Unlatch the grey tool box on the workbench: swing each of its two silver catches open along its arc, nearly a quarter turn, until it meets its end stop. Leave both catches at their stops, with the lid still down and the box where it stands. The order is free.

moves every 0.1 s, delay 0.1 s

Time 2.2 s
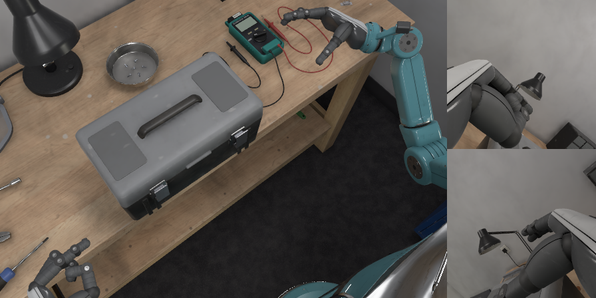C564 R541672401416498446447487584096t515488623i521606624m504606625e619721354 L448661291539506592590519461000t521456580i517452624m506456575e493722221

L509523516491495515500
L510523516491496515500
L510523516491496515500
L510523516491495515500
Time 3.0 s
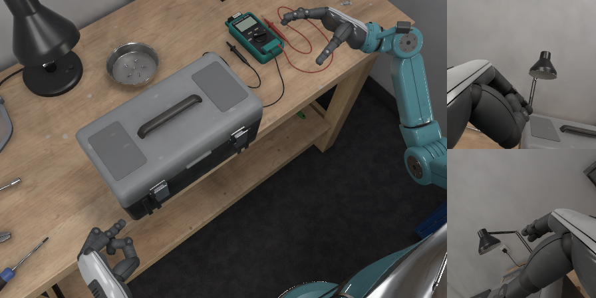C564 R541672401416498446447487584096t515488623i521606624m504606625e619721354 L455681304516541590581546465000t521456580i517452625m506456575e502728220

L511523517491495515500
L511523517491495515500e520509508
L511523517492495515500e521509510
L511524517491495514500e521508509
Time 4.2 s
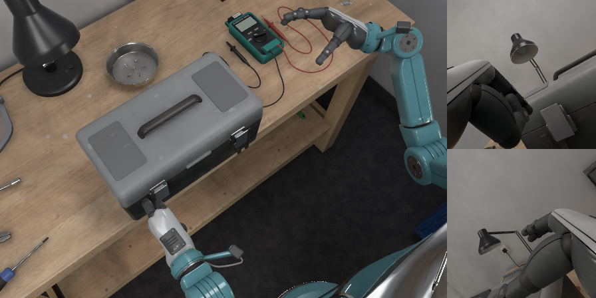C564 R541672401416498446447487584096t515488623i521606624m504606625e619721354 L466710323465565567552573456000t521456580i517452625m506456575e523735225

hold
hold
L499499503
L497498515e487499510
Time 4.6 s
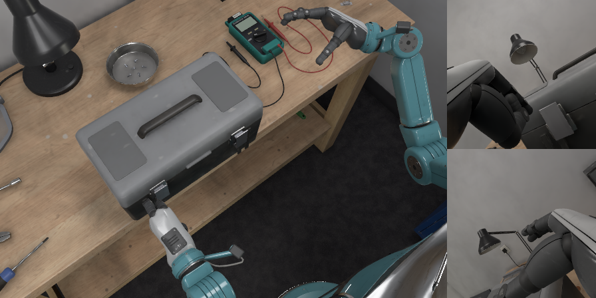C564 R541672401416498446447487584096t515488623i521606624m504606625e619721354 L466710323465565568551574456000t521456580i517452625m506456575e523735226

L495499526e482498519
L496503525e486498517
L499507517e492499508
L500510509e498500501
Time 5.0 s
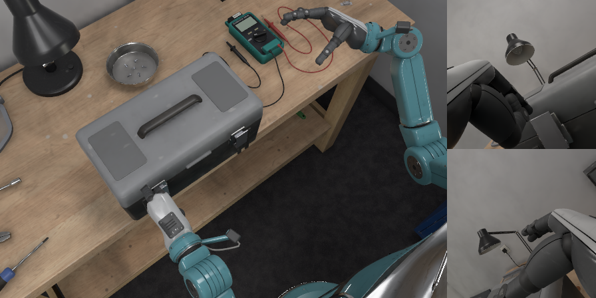C564 R541672401416498446447487584096t515488623i521606624m504606625e619721354 L464710333465565567552574456000t521456580i517452625m506456575e517734231

L501512503e503501498
L503510498
L505508494
L508508490
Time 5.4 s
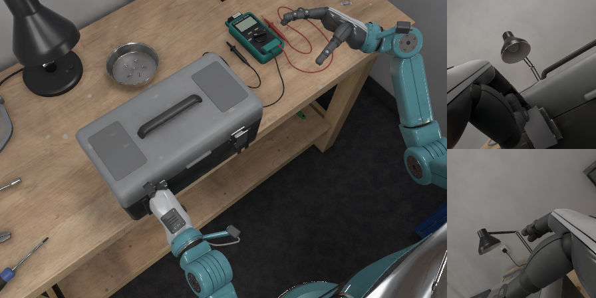C564 R541672401416498446447487584096t515488623i521606624m504606625e619721354 L465714334465565568551574456000t521456580i517450625m506456575e518735231

L510508487
L510510486i500502499
L509514487
L507516490e510498484
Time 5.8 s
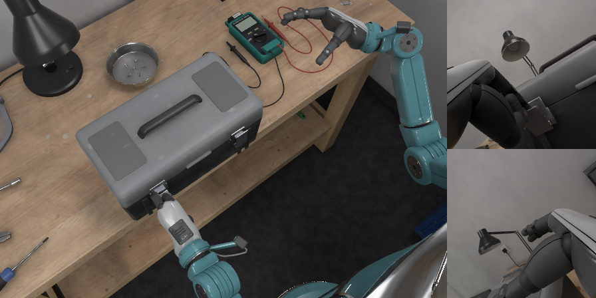C564 R541672401416498446447487584096t515488623i521606624m504606625e619721354 L469718329465565568551574456000t521456580i517452625m506456575e523735225

L505517494i500502499e504497485
L503514496i500501500
L502510498
L501505500
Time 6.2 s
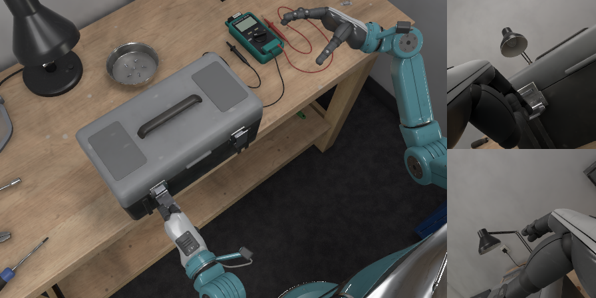C564 R541672401416498446447487584096t515488623i521606624m504606625e619721354 L471725326465565568551574456000t521456580i517454624m506456575e527734219

L500504500i500499500
hold
hold
L501493502499502500500i500499501
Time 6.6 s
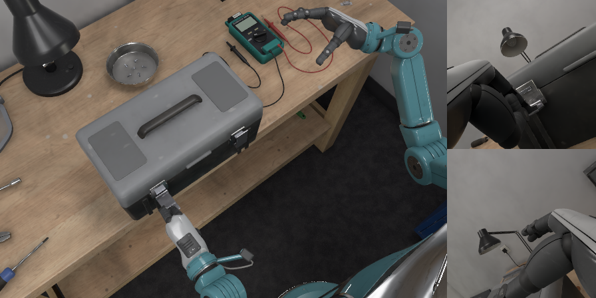C564 R541672401416498446447487584096t515488623i521606624m504606625e619721354 L472725325465564568551574457000t521456580i517453624m506456575e528734218

L505483505499504502500
L514473512499506504500i500499500
L523469518499508504500
L529473524499508504500
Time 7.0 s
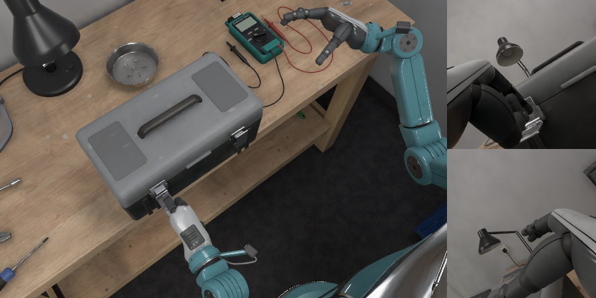C564 R541672401416498446447487584096t515488623i521606624m504606625e619721354 L477715330468564570544575451000t521456580i518452624m506456575e520734221

L533480528499508504500i500502500
L535486531499507504500
L535490532499507504500i500501500e496501529
L535494533499507504500i500499501e489498527
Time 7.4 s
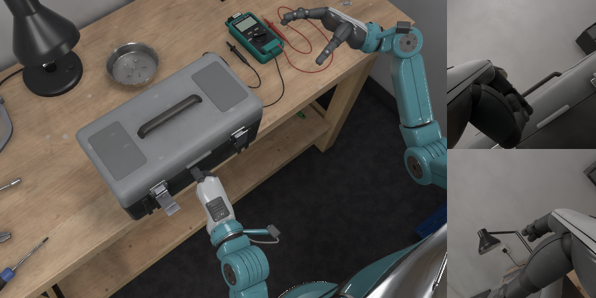C564 R541672401416498446447487584096t515488623i521606624m504606625e619721354 L492709343471563572534577446000t521456580i518454624m506456575e519735234

L534497533499507504500e483495527
L534499534499507504500e479492528
L532501534499507504500e477490529
L525501529499507503500e485491525
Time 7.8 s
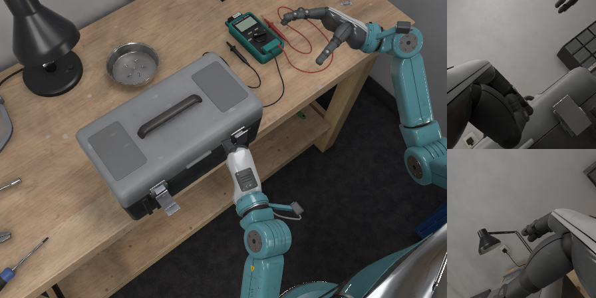C564 R541672401416498446447487584096t515488623i521606624m504606625e619721354 L507708358474563573523578442000t521456580i518454624m506456575e511732246

L518502521499506502500e490493519
L510501511e494495510
hold
L500500500
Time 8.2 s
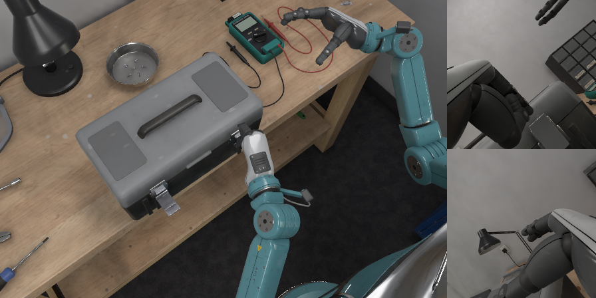C564 R541672401416498446447487584096t515488623i521606624m504606625e619721354 L512708364477563574519578440000t521456580i518454624m506456575e509730251

L500500500
L499500501
L496501505
L493503508
L494506508
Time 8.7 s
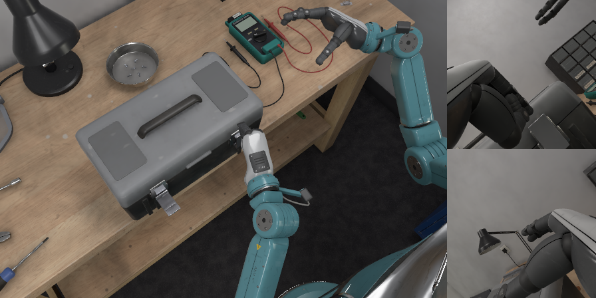C564 R541672401416498446447487584096t515488623i521606624m504606625e619721354 L511709366477563574519578440000t521456580i518454624m506456575e508730252

L496509507
L497511504
L499511501
L502510497
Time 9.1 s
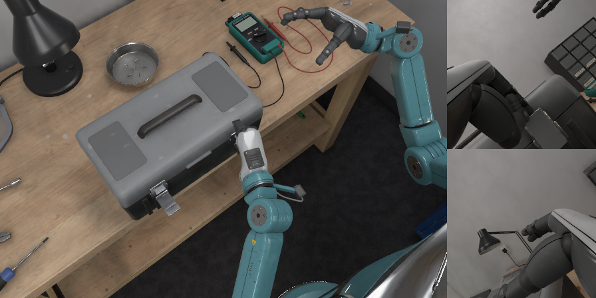C564 R541672401416498446447487584096t515488623i521606624m504606625e619721354 L509713368477563574519578440000t521456580i518453624m506456575e509730252

L505509494
L508509490i500501500
L510507487
L510510486i499499500
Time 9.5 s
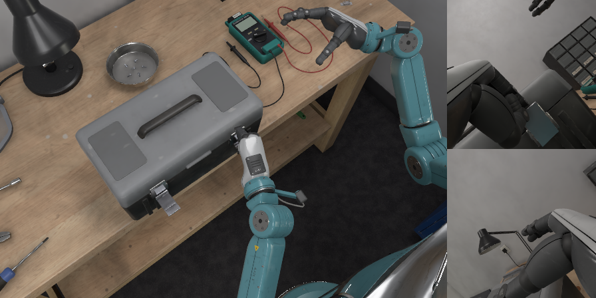C564 R541672401416498446447487584096t515488623i521606624m504606625e619721354 L511716366477563574519578440000t521456580i518453624m506456575e512732249

L510514488
L508516490i500501500e508504486
L506516493
L503515496
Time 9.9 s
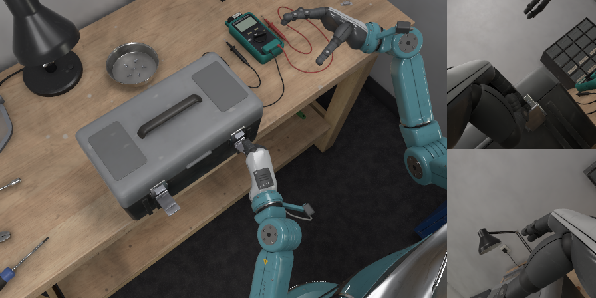C564 R541672401416498446447487584096t515488623i521606624m504606625e619721354 L515722360477563574519578440000t521456580i517451625m506456575e517734241

L501511498i500502499
hold
Li500502499
L499504501
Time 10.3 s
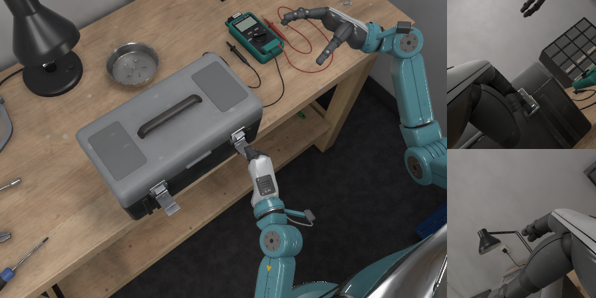C564 R541672401416498446447487584096t515488623i521606624m504606625e619721354 L516725359477562575519578440000t521456580i517449625m506456575e518735240

Li500504499
L499501501
L500492500
L501479497i501506498
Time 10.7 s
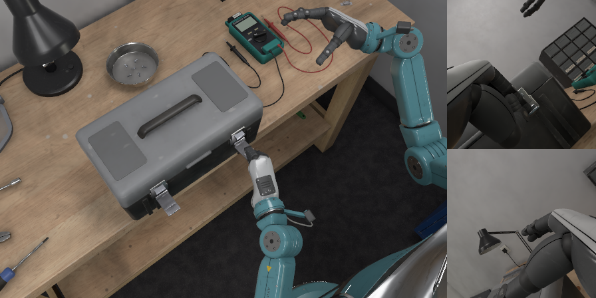C564 R541672401416498446447487584096t515488623i521606624m504606625e619721354 L516725359477563574519578440000t521456580i517449625m506456575e518735240

L504466489
L506459482i500499500
L507459476i500498501e489497502
L509463472e492498500
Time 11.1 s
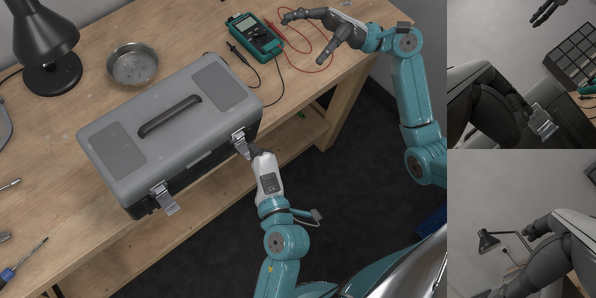C564 R541672401416498446447487584096t515488623i521606624m504606625e619721354 L518712354477563574519578440000t521456580i517454624m506456575e515734241

L508471474e496499498
L507479478
L504489488
L501496496
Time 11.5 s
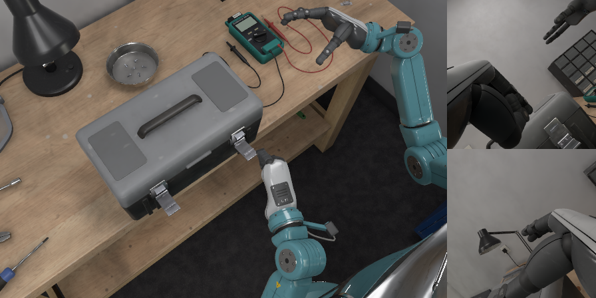C564 R541672401416498446447487584096t515488623i521606624m504606625e619721354 L521699343477563574519578440000t521456580i517452625m506456575e512733240

hold
hold
hold
hold
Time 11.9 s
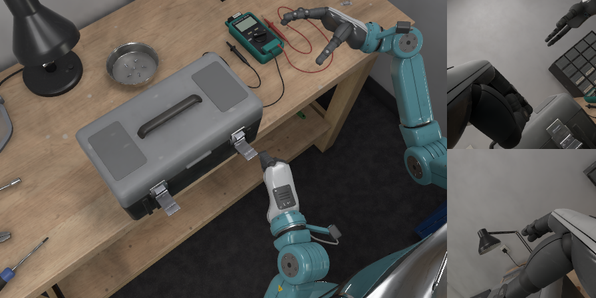C564 R541672401416498446447487584096t515488623i521606624m504606625e619721354 L521698342477563574519578440000t521456580i518452625m506456575e513733241

hold
hold
hold
hold
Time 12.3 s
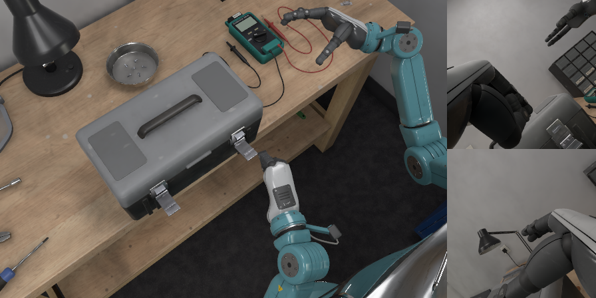C564 R541672401416498446447487584096t515488623i521606624m504606625e619721354 L521698342477563574519578440000t521456580i518452625m506456575e513733241

hold
hold
hold
hold
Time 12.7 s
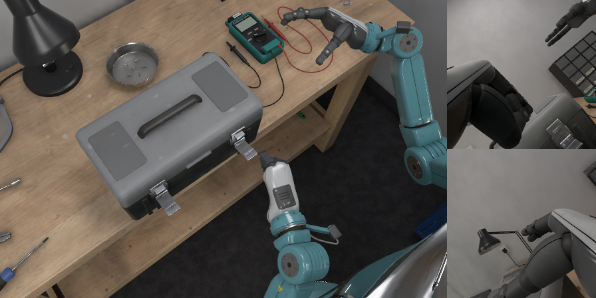C564 R541672401416498446447487584096t515488623i521606624m504606625e619721354 L521698342477563574519578440000t521456580i518452625m506456575e513733241

done
